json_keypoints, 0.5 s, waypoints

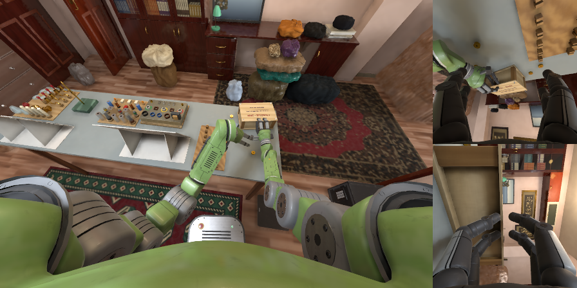R 721 -274 98, 100 6 3, -3 2 100, 13, tips 18 -15 146, 18 14 147, -18 14 147, -18 -15 146. L 541 -102 190, 49 -30 -82, 53 85 0, 126, tips 18 74 147, 18 -74 147, -18 -74 147, -18 74 147. Base. Camera 102 0 817, 52 1 -85, 2 -100 0
{"right": {"points": [601.2, -280.7, 95.0, 721.4, -274.4, 81.5, 720.5, -273.9, 114.6], "thumb": [18.2, -14.6, 146.1], "index": [18.4, 14.5, 146.7], "middle": [-18.4, 14.4, 146.7], "ring": [-18.4, -15.4, 146.4]}, "left": {"points": [482.8, -65.9, 288.5, 579.6, -40.0, 190.1, 502.5, -164.0, 189.9], "thumb": [18.4, 73.9, 146.6], "index": [18.4, -74.0, 146.6], "middle": [-18.4, -74.0, 146.6], "ring": [-18.4, 73.9, 146.6]}, "base": [0.0, 0.0, 0.000]}

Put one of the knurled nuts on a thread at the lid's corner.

{"right": {"points": [581.9, -281.8, 96.7, 702.0, -275.1, 81.7, 701.5, -274.9, 115.2], "thumb": [18.1, -14.7, 146.0], "index": [18.4, 15.4, 146.2], "middle": [-18.4, 14.4, 146.6], "ring": [-18.4, -15.3, 146.5]}, "left": {"points": [483.2, -66.5, 288.5, 579.4, -40.2, 189.6, 502.5, -164.5, 189.7], "thumb": [18.4, 74.0, 146.6], "index": [18.4, -74.1, 146.5], "middle": [-18.4, -74.1, 146.5], "ring": [-18.4, 74.1, 146.5]}, "base": [-0.4, -0.3, 0.000]}
